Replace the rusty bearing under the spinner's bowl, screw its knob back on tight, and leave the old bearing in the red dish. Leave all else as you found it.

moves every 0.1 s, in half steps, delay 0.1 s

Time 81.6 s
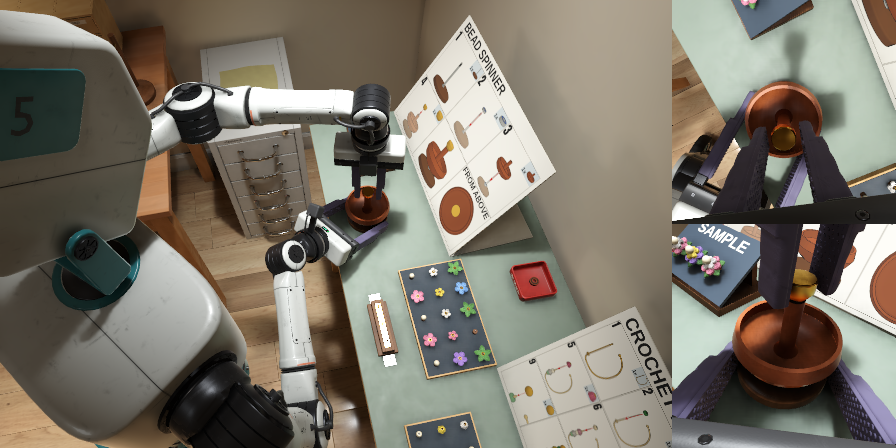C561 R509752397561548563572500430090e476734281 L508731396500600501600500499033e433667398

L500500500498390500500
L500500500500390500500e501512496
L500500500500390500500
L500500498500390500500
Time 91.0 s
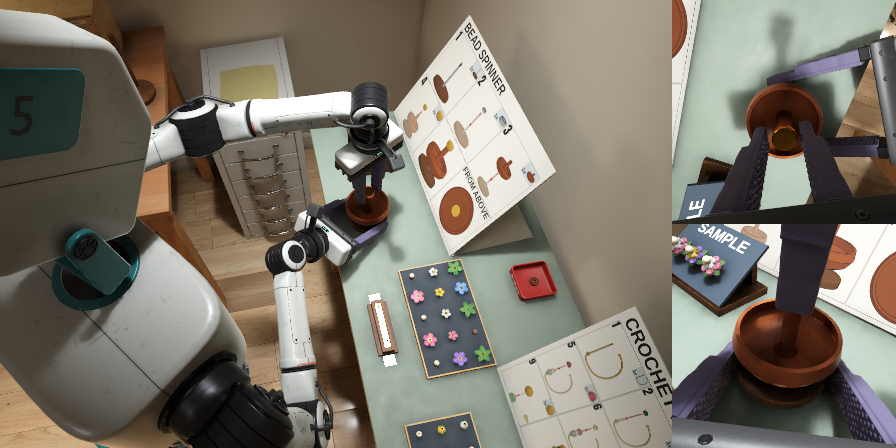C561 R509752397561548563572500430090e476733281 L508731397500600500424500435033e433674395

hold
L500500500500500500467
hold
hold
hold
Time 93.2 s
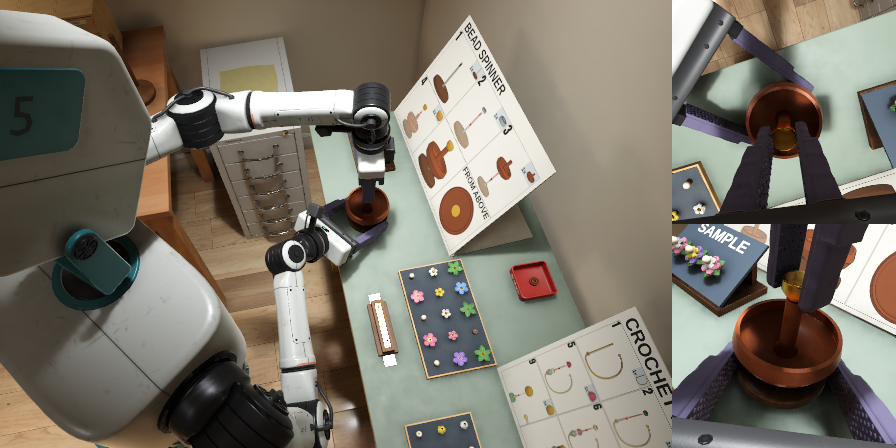C561 R509752397561548563572500430090e476734281 L508731397499600500509500600024e433669397

L502500500498610500500
L502500500498610500500
L502500498500610500500
L502500498500610500500
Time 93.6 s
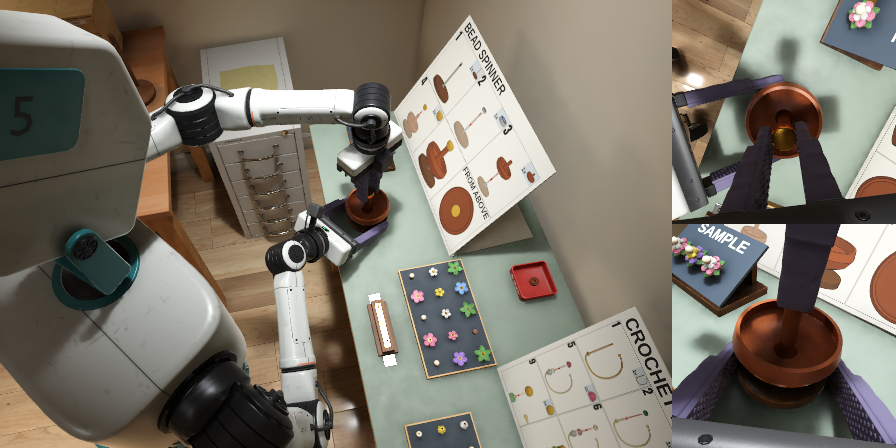C561 R509752397561548563572500430090e476734281 L508731397499600500580500560024e433667398

L500500500498610500500
L500500500498610500500e498504502
L500500498500612500500
L500500498500612500500
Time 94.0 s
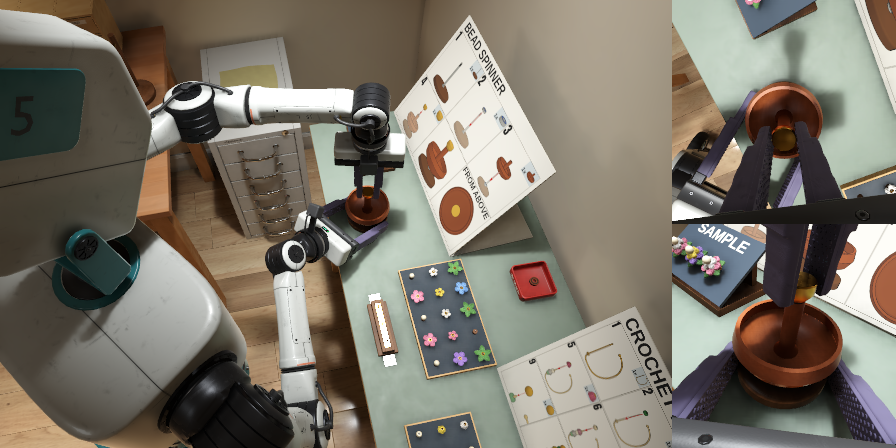C561 R509752397561547563572500430090e476734281 L508731397500600500596500471024e433667398

L500500498500610500500
L500500500500606500500
L500500500500572500500
L500500500500528500500
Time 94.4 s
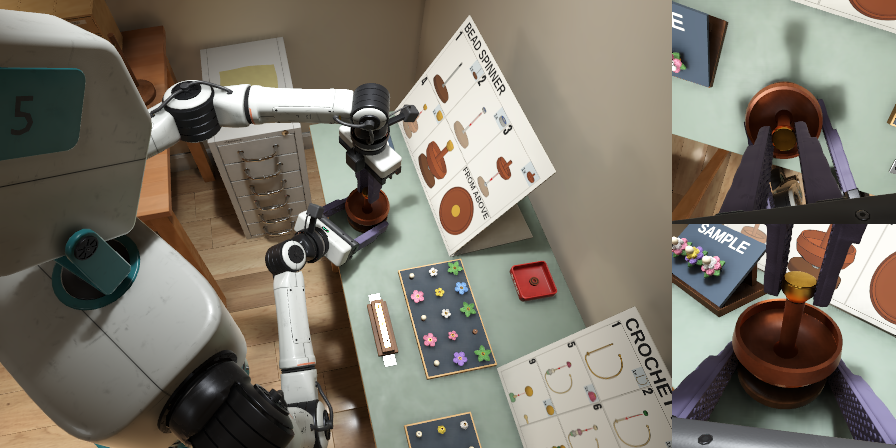C561 R509752397561547563572500430090e476734281 L508731397500600500553500415024e433666399

L500500500500506500500
hold
hold
L500500500500500500510
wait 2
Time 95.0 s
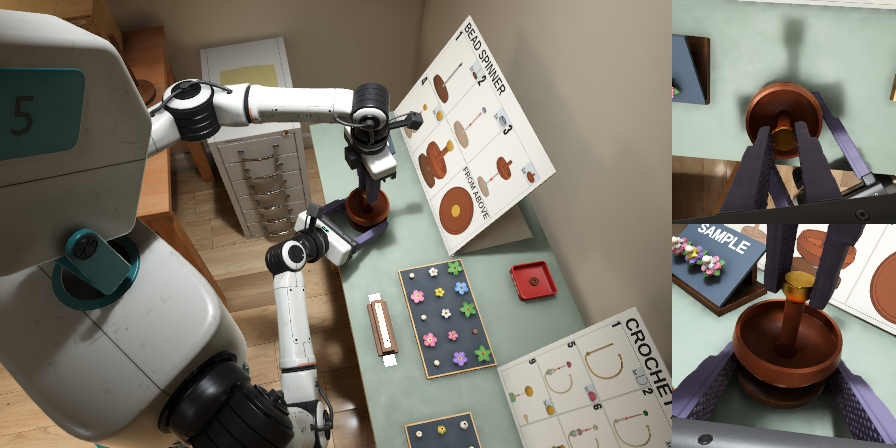C561 R509752397561548563572500430090e476734281 L508731397500600500541500409024e433665399

hold
hold
hold
L500502500500496500500
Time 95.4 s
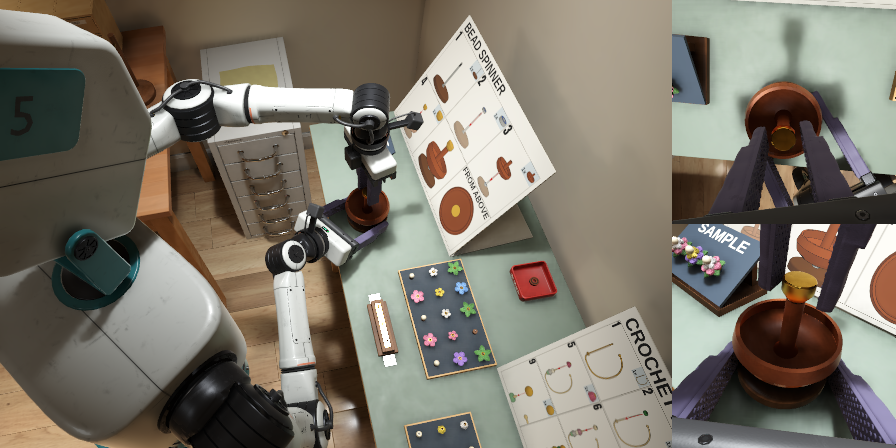C561 R509752397561548563572500430090e476734281 L508731396500600500541500409034e433665399

L500502500500462500500
L500500502500418500500
L500500500500396500500
L500500500500390500500
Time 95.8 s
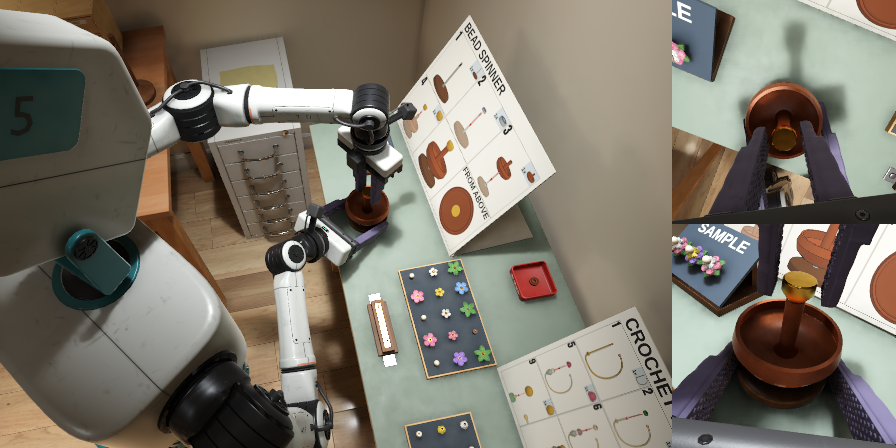C561 R509752397561548563572500430090e476734281 L508731397500600501574500433034e433666399

L500500500500390500500
L500500500500390500500
L502500500500390500500
L502500500500390500500e503510494
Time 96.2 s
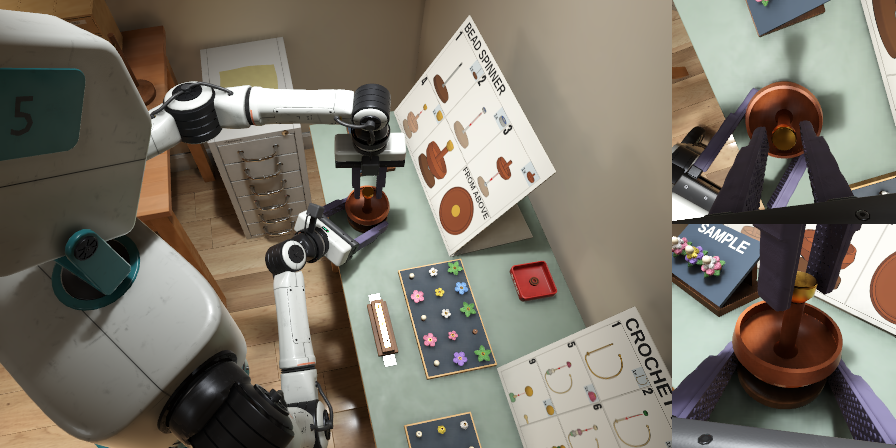C561 R509752397561548563572500430090e476734281 L508731397500600501598500520034e433666398

L500502500500390500500
L500502500500390500500
L500500500500390500500
L500500500500390500500
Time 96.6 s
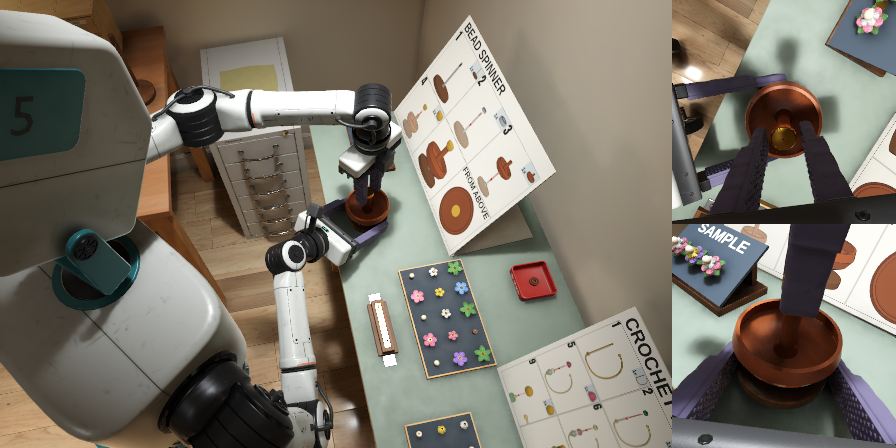C561 R509752397561548563572500430090e476734281 L508731396499600500560500580034e434668397

L500500500500390500500
L500500500500390500500
L500500500500390500500
L500500502500390500500e498516498
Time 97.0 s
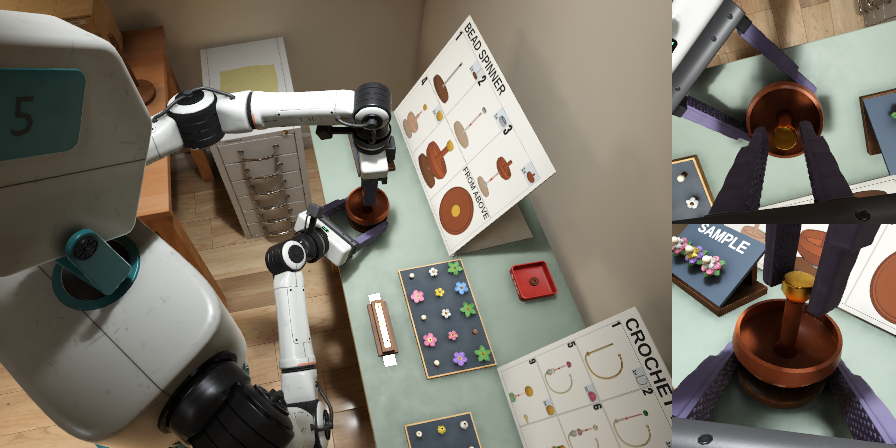C561 R509752397561548563572500430090e476734281 L508731396499600499481500598034e434669397

L500500502500390500500
L500502500500390500500
L500500500502390500500
L500500500500390502500
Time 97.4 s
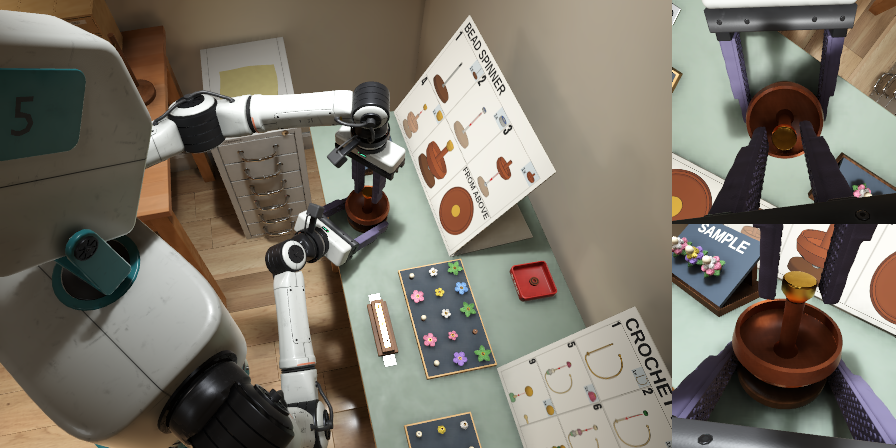C561 R509752397561548563572500430090e476734281 L508731397500600499415501552034e433672397

L500500500500390502500
L500502500500394500500
L502502500500428500500
L500500502500470500500
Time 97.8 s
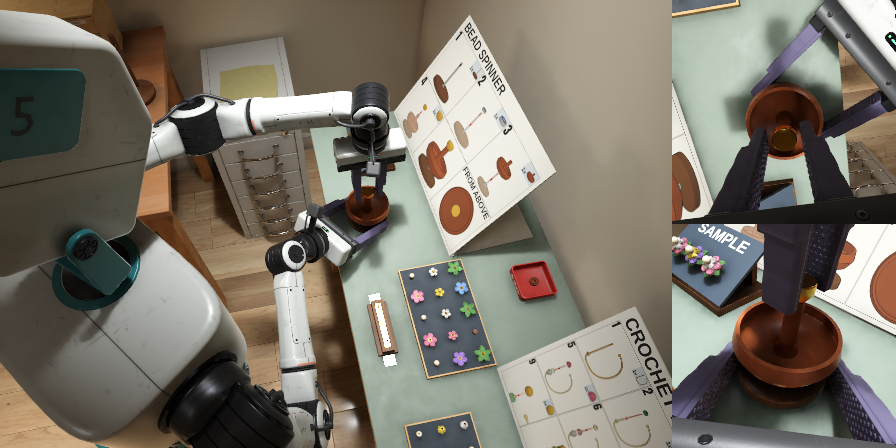C561 R509752397561548563572500430090e476734281 L508731396501600499403500476034e433673396

hold
L500500500
L500500500500502500466
hold
hold
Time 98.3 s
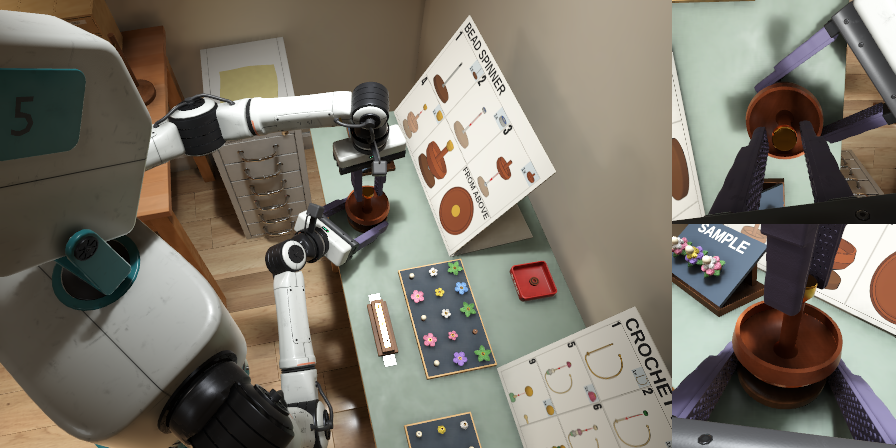C561 R509752397561548563572500430090e476734281 L508731396501600499405500470034e433673396

hold
L502502500500502500500
L502502500500538500500
L502502500500582500500
